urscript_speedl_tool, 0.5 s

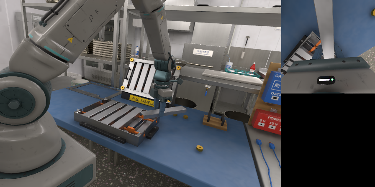R 116 306 664, 4 100 3, 41 1 -91, 40. Base. Camera 1221, 3 32 95, 99 -11 0

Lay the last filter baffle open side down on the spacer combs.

speedl(in_tool([-0.156, -0.021, 0.001, 0.03, 0.02, -1.05]), a=5)
rq_move(254)
set_base([0.000, 0.000, 0.000])
